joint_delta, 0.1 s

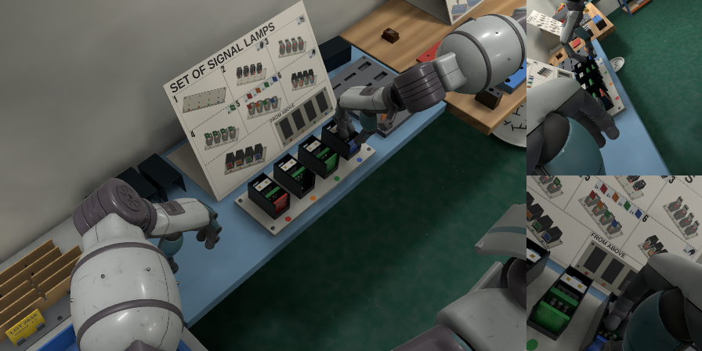R joints 96 53 -88 131 33 -80 82, 616 -126 83, 4 0 -100, 100 0 4, 14, tips 21 40 153, 29 75 154, 6 75 154. L joints 110 77 -88 105 122 -70 -71, 597 381 166, 1 0 -100, 1 100 0, 62, tips 21 -16 153, 30 -99 155, 5 -99 155. Torso joints 441. Base. Camera 62 722 1173, 44 -44 -78, -71 -71 0

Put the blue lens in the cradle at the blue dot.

R526536505513535513483509t500499501i501506501m500507501 L501501501503499500502501t500500500i500500500m500500500 B500500500
